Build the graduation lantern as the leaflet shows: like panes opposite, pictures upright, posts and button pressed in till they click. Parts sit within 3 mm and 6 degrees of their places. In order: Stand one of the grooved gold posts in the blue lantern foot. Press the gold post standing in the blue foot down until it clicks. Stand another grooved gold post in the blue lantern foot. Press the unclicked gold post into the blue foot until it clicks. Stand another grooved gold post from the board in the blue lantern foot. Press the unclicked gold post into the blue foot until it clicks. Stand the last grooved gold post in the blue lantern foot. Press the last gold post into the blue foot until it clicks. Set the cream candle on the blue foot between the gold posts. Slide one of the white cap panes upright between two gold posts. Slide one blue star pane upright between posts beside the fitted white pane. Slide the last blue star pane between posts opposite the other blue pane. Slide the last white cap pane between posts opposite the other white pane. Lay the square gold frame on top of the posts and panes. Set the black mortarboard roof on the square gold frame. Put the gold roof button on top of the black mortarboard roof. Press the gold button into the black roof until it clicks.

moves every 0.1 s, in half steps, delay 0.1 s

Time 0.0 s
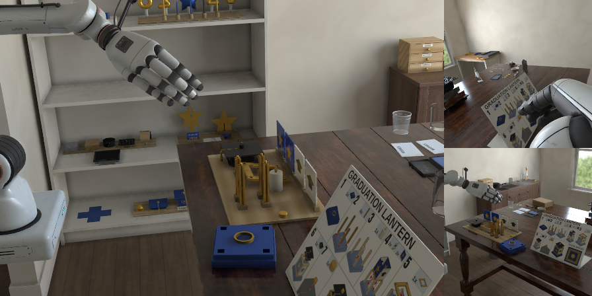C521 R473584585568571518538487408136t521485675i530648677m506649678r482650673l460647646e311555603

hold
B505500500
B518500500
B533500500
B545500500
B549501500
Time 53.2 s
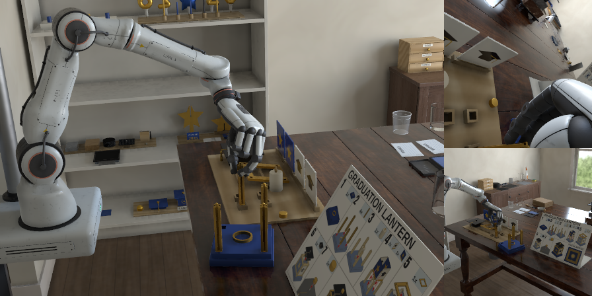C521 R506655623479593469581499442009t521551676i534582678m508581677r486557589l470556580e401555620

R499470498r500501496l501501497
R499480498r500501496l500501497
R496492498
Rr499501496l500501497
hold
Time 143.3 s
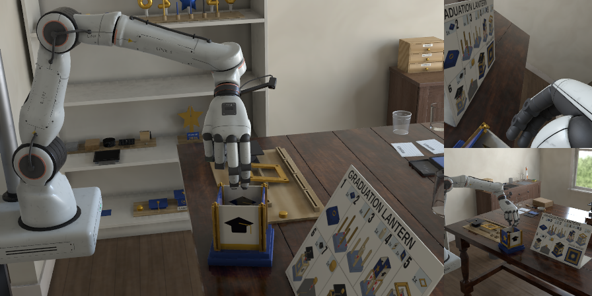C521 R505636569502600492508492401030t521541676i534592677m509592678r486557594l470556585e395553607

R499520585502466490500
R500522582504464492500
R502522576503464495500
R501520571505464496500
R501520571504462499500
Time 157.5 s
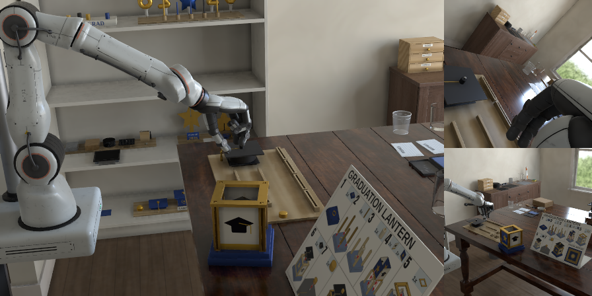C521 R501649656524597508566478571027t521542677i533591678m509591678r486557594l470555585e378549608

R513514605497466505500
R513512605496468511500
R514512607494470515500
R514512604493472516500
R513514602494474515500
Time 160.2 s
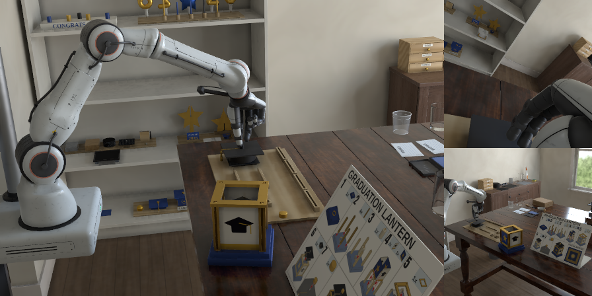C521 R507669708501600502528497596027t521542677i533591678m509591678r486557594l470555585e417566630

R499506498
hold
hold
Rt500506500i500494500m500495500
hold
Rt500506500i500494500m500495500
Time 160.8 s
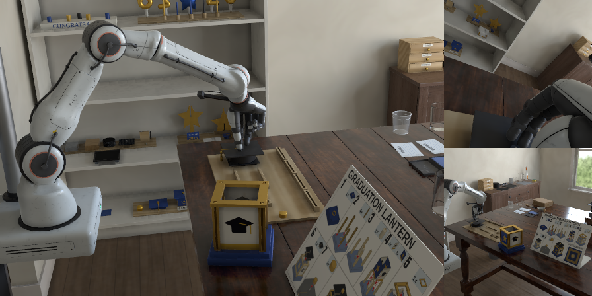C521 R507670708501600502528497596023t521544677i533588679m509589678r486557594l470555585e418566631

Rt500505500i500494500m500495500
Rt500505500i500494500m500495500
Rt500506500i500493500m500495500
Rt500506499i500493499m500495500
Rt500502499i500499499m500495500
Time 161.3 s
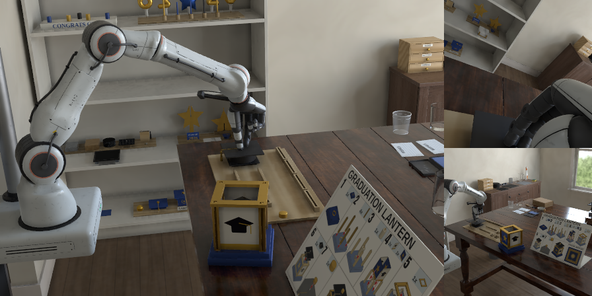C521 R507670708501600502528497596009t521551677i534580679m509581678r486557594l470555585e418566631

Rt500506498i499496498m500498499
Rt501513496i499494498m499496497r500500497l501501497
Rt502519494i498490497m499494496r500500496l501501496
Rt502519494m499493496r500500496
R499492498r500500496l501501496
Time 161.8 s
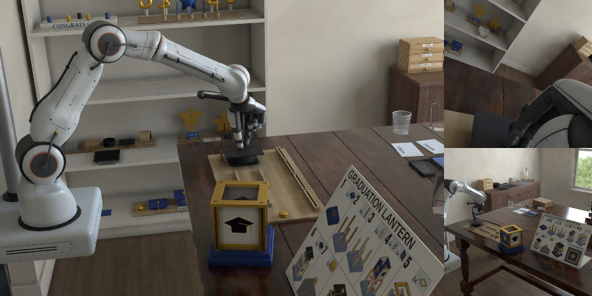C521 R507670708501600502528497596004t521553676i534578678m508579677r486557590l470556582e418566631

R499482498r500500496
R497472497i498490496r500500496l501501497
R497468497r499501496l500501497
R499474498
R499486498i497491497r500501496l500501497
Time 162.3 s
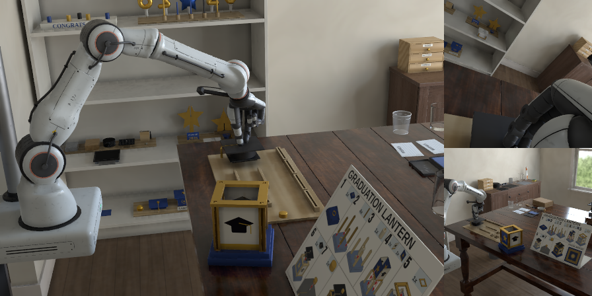C521 R507665708502600503528497596003t521553676i535577678m508579677r486558585l470558577e416565630

hold
Rr500501497l500501497
hold
R498492494r499502498
R497482487
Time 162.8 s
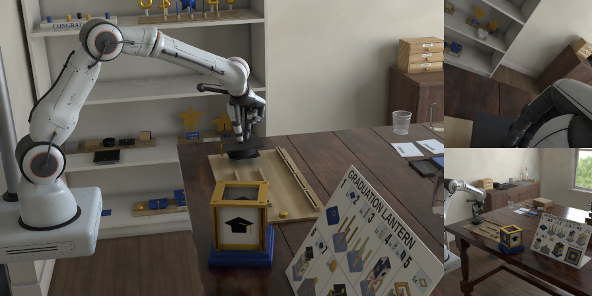C521 R507664708501600503528497596004t521554676i534578678m508579677r486559581l469559573e416565630

R498472466500500497500
R498466437502502496500
R496462416505504493500
R495462401507504489500
R496464396507504484500
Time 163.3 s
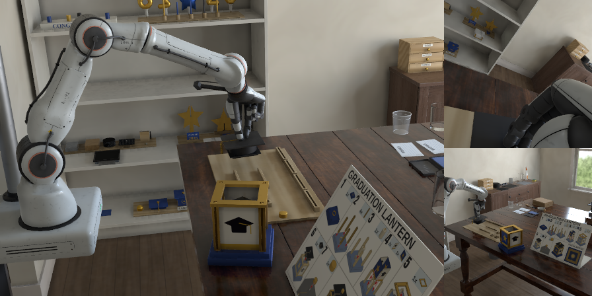C521 R507657693506600505529493595004t521554676i534578678m508579677r486560580l469559573e407558620

R496466396506506482500
R496468396504506486500
R496468396503506487500
R496468396500508490500
R497468400497508497500
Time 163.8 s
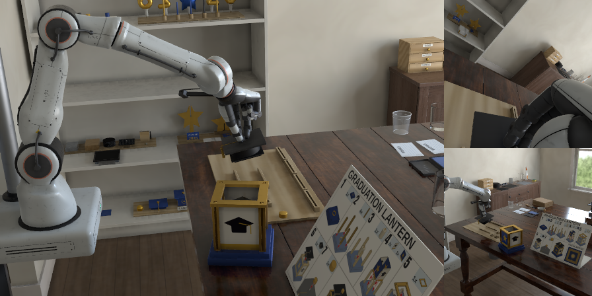C521 R507648665522597510533483593004t521554676i534578678m508579677r486560580l469559573e391551610

R499468400494506502500
R500466398493506503500
R500466398494508502500i498489496r500502499
R500466398494508502500
R500466398493508503500
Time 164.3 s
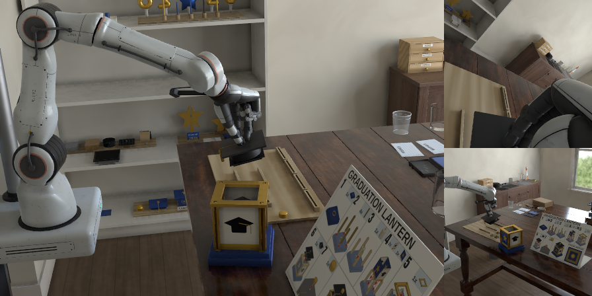C521 R506639637523597506539485591003t521554676i534577678m508579677r486561579l469559573e385550606

R500466398493508503500
R501466399493508503500
R503468398493508508500
R504468399493508513500
R504468399492506519500
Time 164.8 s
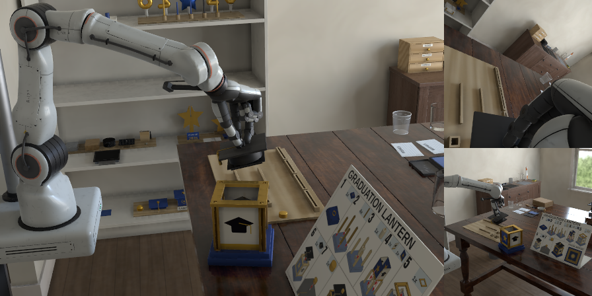C521 R506630609519598500547491588003t521554676i535577678m508579677r486561579l469559573e386551603

R504466399493506523500
R507466397494508528500
R507470397496506527500
R505478398497506525500
R503494411498506520500
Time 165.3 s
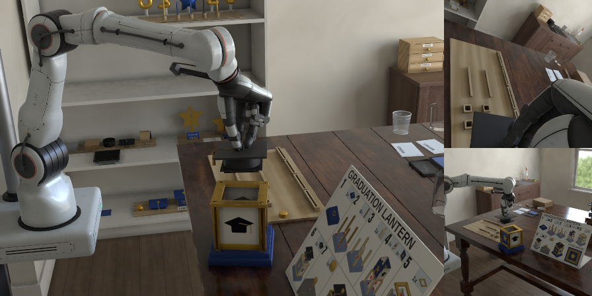C521 R506622582498600496552504585003t521554676i535577678m508579677r486561579l469559573e402556593

R502514429497504513500
R501526456498502507500
R501530482
R499522498
R497508503
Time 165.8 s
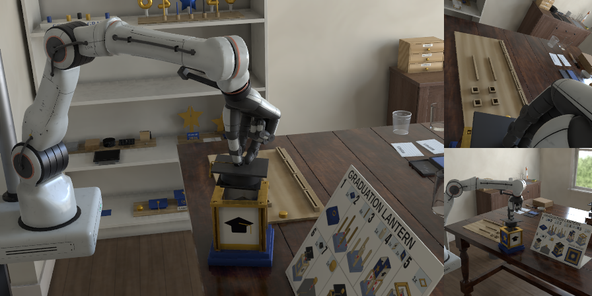C521 R506627568489599496554509584003t521554676i535577678m508579677r486561579l469559573e408560588

hold
hold
hold
Rt504517495i496489496m501494498
hold
R497498503
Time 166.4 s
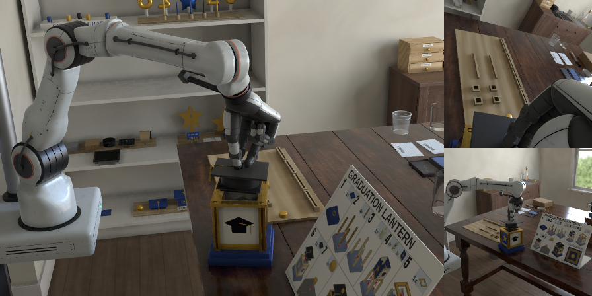C521 R506628568489599496554509584003t521554677i534577678m509579677r486561579l469559573e408559588

hold
hold
hold
R496504501
R496510501499500498500
R498510501
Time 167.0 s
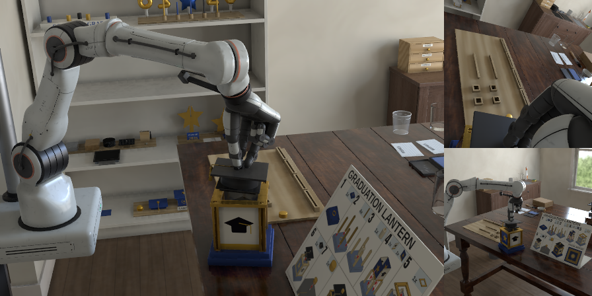C521 R506629569490599496554509584004t521554677i534578679m509580678r486561579l469559573e408559588

R500506503
R504504505
R506500508
R500502503505500493500
R491504495508500488500
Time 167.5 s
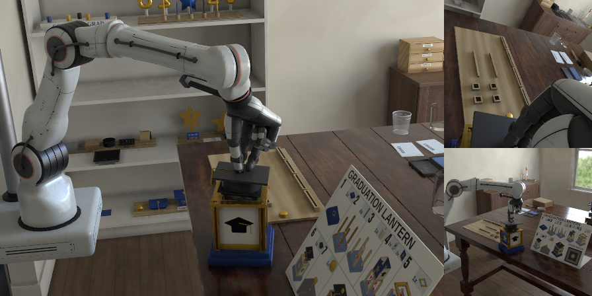C521 R507631570490599496554509584004t521554677i534578679m509580678r486561579l469559573e408559588

R485508491512500486500
R485508491512500486500
R489508493508500491500
R492506496
hold
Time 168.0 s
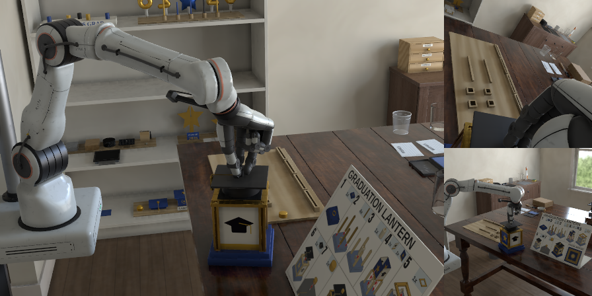C521 R505633568501600504554496584004t521554677i534578679m509580678r486561579l469559573e404558588

hold
R500486503
R505474509499504498500
R517464530497512493500
R530466550496518488500t502513496i498491497m500495498
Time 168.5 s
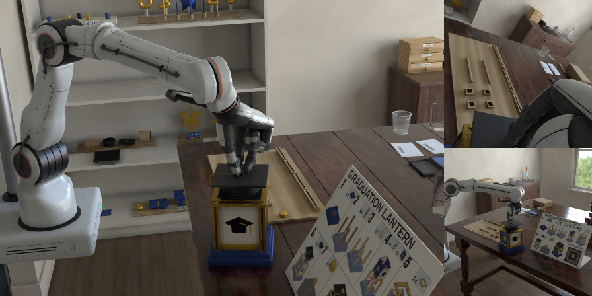C521 R506630569502600504556496583004t521554677i534578679m509580678r486561579l469559573e402556590

R536476561496522485500t501504499i499497499m500498499
R537490562499526483500t500499500i500501500m500501500
R537496562501528482500t500499500i500501500
R539500564503530485500t500501500
R541508564504532489500t500500499
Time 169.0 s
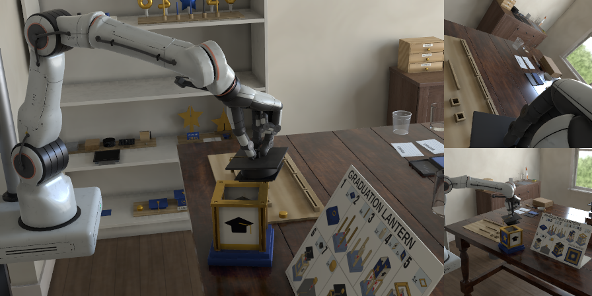C521 R518626585515599500573489568007t521552677i534580679m509581678r486561579l469559573e393552599

R543520563505532493500t500498500i499501500m500502500
R538534557506534495500t500492500i500511500m500509500r500498503l501498503
R533548551507536497500t500486500i501518500m500516500r500498505l501497504
R527560543507534497500t500489500i500513499m500511500r500497510l501497508
R520566535506532498500t500495500i499504499m500504500l500499505
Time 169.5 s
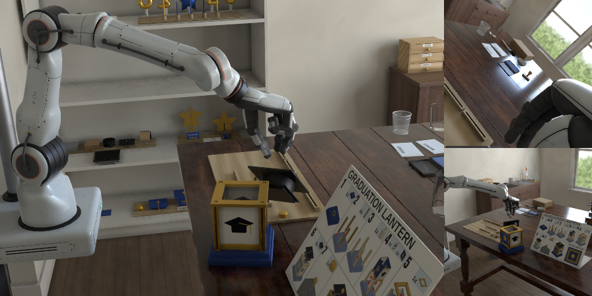C521 R529635600518598500590484541030t521542677i535593679m509593678r486559583l469557576e393552603

R514566524504530499500r500500505l500499503
R511558517503526503500r500500503l500500502
R507552512502520506500r500500503l501500502
R505548509501516507500l501500502
R503544507501516507500r500499502l501500503
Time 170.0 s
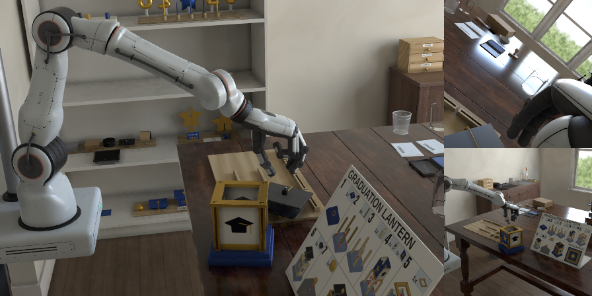C521 R533652606514599500597486518033t521539677i533593678m509594678r486558592l469556582e399554604

R504544505500516510500r500499502
R503548503500514510500
R501550502499514508500
R501550502498512507500
R500548503499510506500
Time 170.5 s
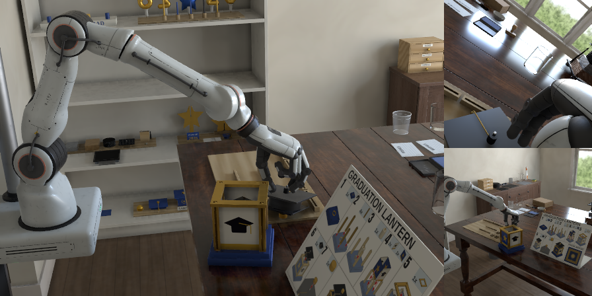C521 R534666607505600500600495503033t521539677i533593678m509594678r486557594l470556584e407557606

R497542500500506503500
R494552499500504503500t501502499
R493554501t501503499
Rt502504500i501502501
R492554499t502506499i500500501m500500501r500500499
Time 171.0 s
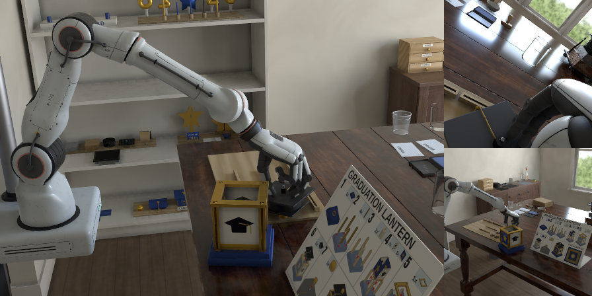C521 R535667607504600500600496499033t520537676i533592677m509592677r486557594l470556585e408557606

Rt502512498i500497499m500497499r500500496l500500497
R493552501t503518496i499494498m499494498l501500496
R494544499t503518496i499493498m499494498r500500496
R497532500r500500496l501501496
R499516498499500498500r500500496
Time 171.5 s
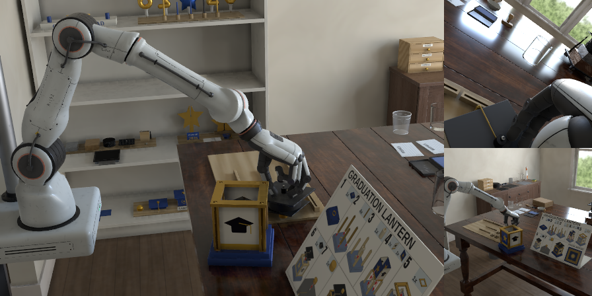C521 R534667607503600500600497499016t522549673i533587676m508586675r486557589l470556581e408557606

R497500500t500503500r500500496l501501497
R497492500t499497502i500501501m501502501r499501496l500501497
R497488500t499493503i501503502m501503502r499501496l500501497
R497484500t499492503m500504502r499501496l500501497
R497482500t499492502i501503501m500504501r500502498l500501498
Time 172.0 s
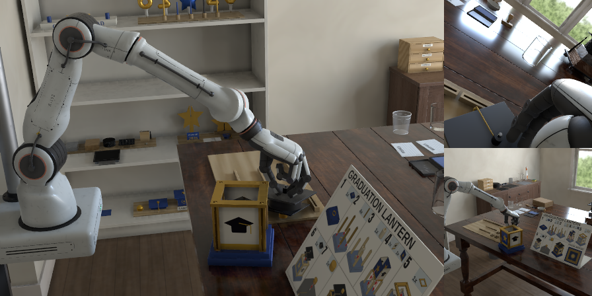C521 R535666607503600499600497499016t522551674i533588677m509588676r486557583l470558575e407557606

R499478498t499488502i500504500m500505501r500499510l501498508
R498474501t500492501
R497480503m500502501
Rr500500503
Rr500501502l500500502
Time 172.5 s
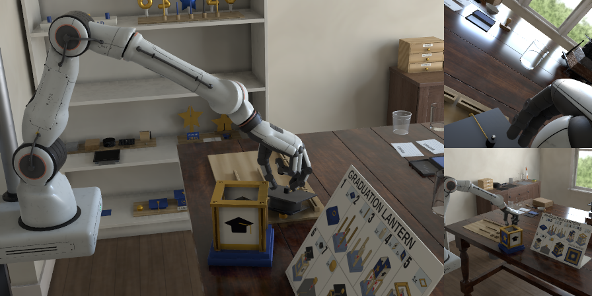C521 R534661608504600499600496499032t521540676i533593678m509593678r486556592l470556583e405556606

R497498500
R498488510
R502478524
R501476530
R499482524
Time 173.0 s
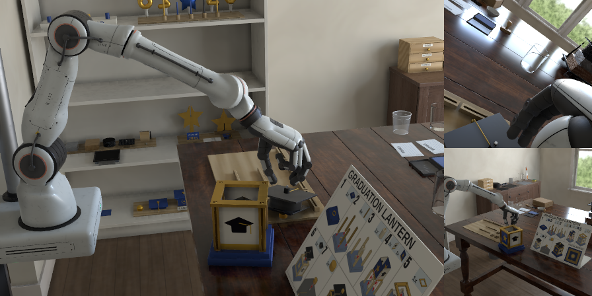C521 R535658612504600499600496499032t521539676i533593678m509593678r486557594l470556585e404556607

R498490514
R498496504
hold
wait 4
R499500498
hold
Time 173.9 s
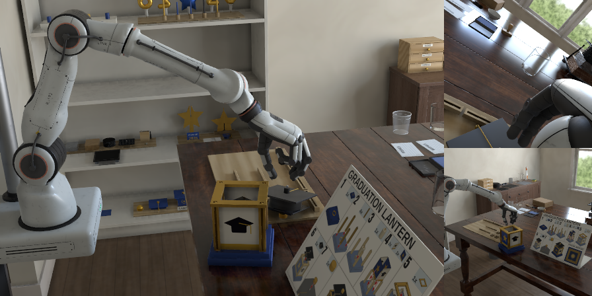C521 R535657614504600499600496499032t521539676i533593678m509593678r486557594l470556585e404555608

R499498498
hold
Rm500499500
R497500500500504500500t500501500
R498500501497510500500t500506499i500498500m500497499r500500498l500500498
R500500503497516500500t500502500m500498500r500499500l500499500
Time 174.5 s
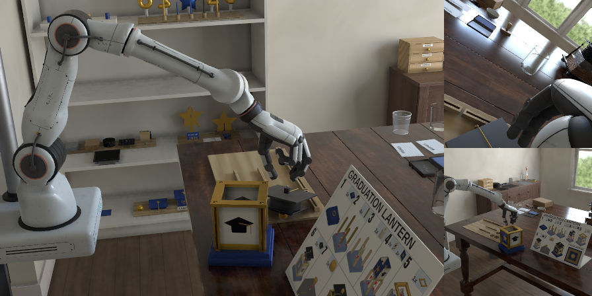C521 R535657614504600498600496495030t521541676i533592678m509592678r486557594l470556584e404555608

R500500503496520501500t500504499m500497499r500500499
R500500503493524501500t500498500i500501500m500500501r500500501l500500501
R501502504490528500500t500501500i500499500m500499500
R501502504490532500500t501507499i500496499m500496499r500501497l501501497
R501502504490532500500t501514497i499493498m500493497r500500496l501501496
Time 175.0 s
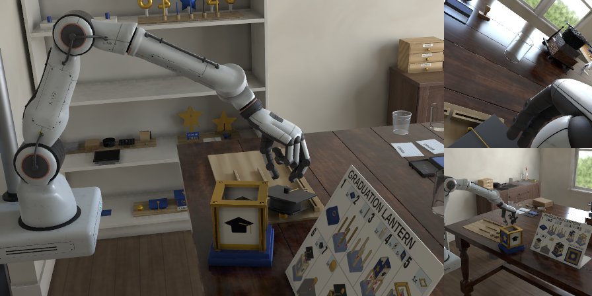C521 R536658614502600492596496471024t522544676i533590677m509589678r486557593l470556584e406557612

R501502504491532502500t500498501i500501500m500502500r500500501l500500501
R501502504491532502500l500500502
R502502506490534500500
R502502506490534500500l500500501
R501502504491532502500
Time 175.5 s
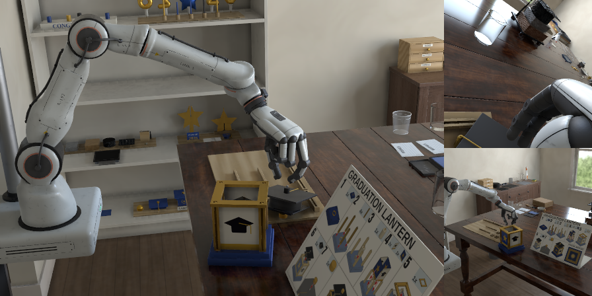C521 R537658615498599485582493443027t522543677i533591677m509591678r486557594l470556584e414561617

R501502504490532503500t500499500
R503504503490532503500i500500501
R503506503491532502500
R501504502491528502500
R500502503494524502500
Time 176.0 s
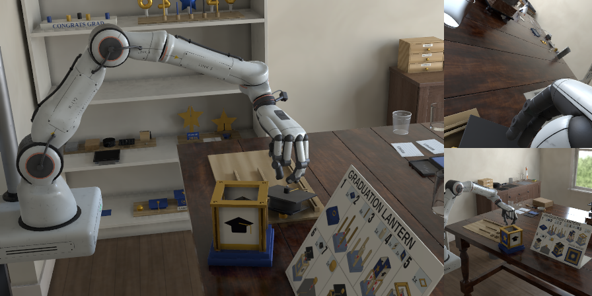C521 R538659616491597479562489422028t521542677i533591678m509591678r486557594l469556585e424569624

R500502503494520502500
R500502500496514501500
R500500500498508501500
R499498498498504501500
hold
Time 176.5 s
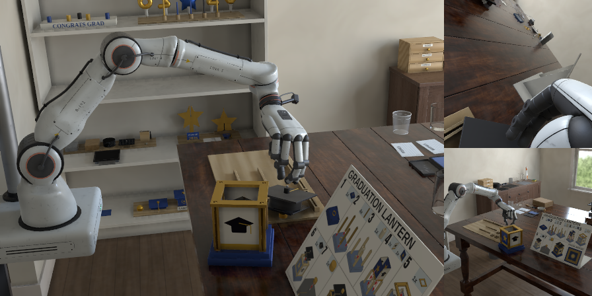C521 R538660617488597477551487415028t521542677i533591678m509591678r486557594l469556585e429574626

hold
R497508500
R499518498502500499500
R499528498
R499532498502498499500
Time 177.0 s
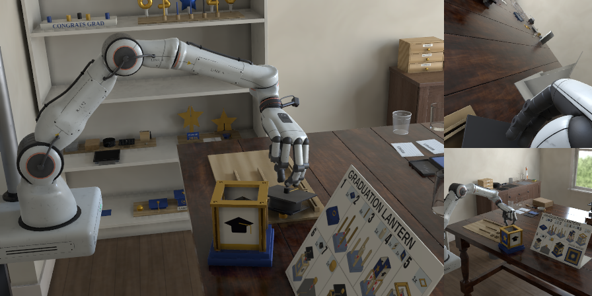C521 R538664617488597478551487415028t521542677i533591678m509591678r486557594l469556585e430574626

R499526498
R499516498
hold
R497502500
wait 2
Rt500502500i500496499m500498500
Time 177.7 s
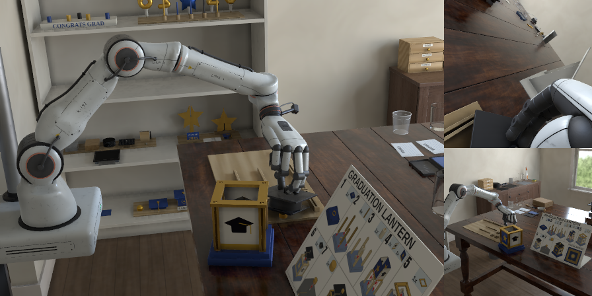C521 R538668617489597478552487416027t521543676i533591678m509591678r486557594l469556585e431575627

Rt500504500i500494499m500496500
Ri500494500m500496500
Rt500504500m500496500
Rt500504500i500496500m500496500
Rt500504500i500495500m500496500
